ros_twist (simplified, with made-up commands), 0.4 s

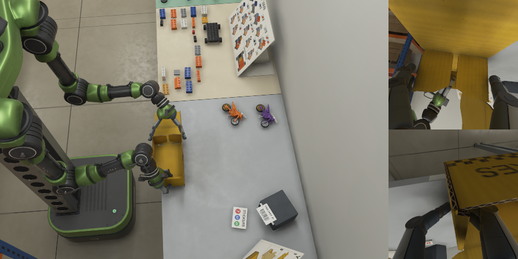R 512 -220 835, 38 12 -92, 0 99 13, 3, tips 0 -11 143, 12 9 144, -12 10 144. L 517 -2 852, -5 -81 -58, 100 -2 -5, 126, tips 0 78 144, 12 -77 145, -12 -81 144. Base. Camera 611 -849 2419, 2 49 -87, 100 -8 -3

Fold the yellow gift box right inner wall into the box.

right_twist: {linear: {x: 0.000, y: 0.000, z: 0.000}, angular: {x: 0.00, y: 0.00, z: 0.00}}
right_gripper: {position: 0.000}
right_thumb: {thumb_x: 0.000, thumb_y: 0.000, thumb_z: 0.000}
right_index: {index_x: 0.000, index_y: 0.000, index_z: 0.000}
right_middle: {middle_x: 0.000, middle_y: 0.000, middle_z: 0.000}
left_twist: {linear: {x: -0.120, y: 0.077, z: 0.113}, angular: {x: 0.00, y: 0.00, z: 0.00}}
left_gripper: {position: 0.112}
left_thumb: {thumb_x: 0.000, thumb_y: -0.030, thumb_z: 0.003}
left_index: {index_x: 0.000, index_y: 0.030, index_z: 0.002}
left_middle: {middle_x: 0.000, middle_y: 0.038, middle_z: 0.002}
cmd_vel: {linear: {x: 0.000, y: 0.000}, angular: {z: 0.000}}
